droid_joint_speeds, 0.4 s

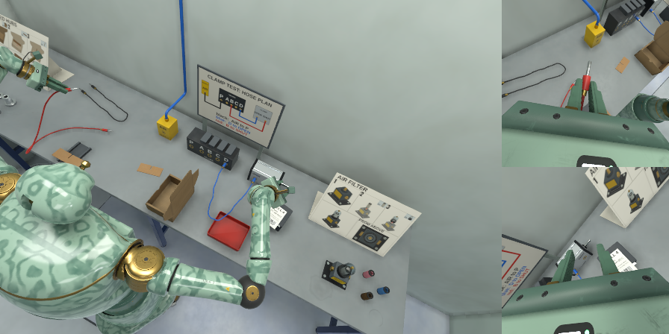R joints 78 79 -60 106 -152 79 51, 559 -510 1175, 74 -29 -60, -55 -78 -30, 42. L joints 93 77 -66 66 -95 104 -89, 504 525 1197, 46 -51 -73, -75 -66 -1, 13. Torso joints 368. Base. Camera -12 -457 2064, 55 10 -83, 42 -89 17

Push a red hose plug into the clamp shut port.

[0.00, 0.00, 0.00, 0.00, 0.00, 0.00, 0.00, 0.62, 0.44, -0.17, 0.18, -0.05, -0.43, 0.07, 0.64, 1.00, 0.000, 0.000, 0.000, 0.000]
